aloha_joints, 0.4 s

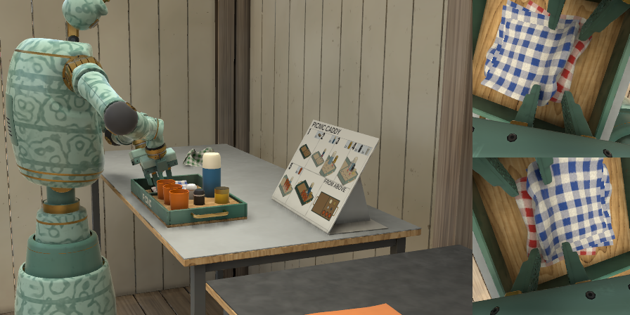R joints 24 74 -56 140 63 -75 -2, 305 -259 51, 24 18 -95, 97 -2 24, 32. L joints 41 -7 -79 100 59 -116 39, 301 -161 52, 24 -27 -93, -97 -8 -23, 32. Torso joints 340. Base. Camera -256 -2318 556, 36 91 -19, 93 -37 0
[0.710, -0.130, -1.381, 1.743, 1.027, -2.025, 0.682, 0.29, 0.412, 1.296, -0.969, 2.439, 1.099, -1.316, -0.043, 0.29, 0.340, 0.000, 0.000, 0.000]

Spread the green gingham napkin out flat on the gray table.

[0.701, -0.139, -1.340, 1.751, 1.155, -2.080, 0.681, 0.32, 0.457, 1.301, -0.971, 2.446, 1.269, -1.392, -0.060, 0.32, 0.340, 0.000, 0.000, 0.000]
